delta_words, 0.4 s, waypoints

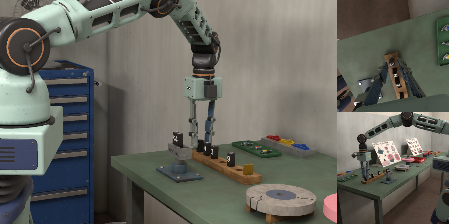R 107 376 1564, 0 100 -1, 88 0 47, 34. Base. Camera 1287, 1 19 98, 100 -3 0

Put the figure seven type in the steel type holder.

R right 0 close 34
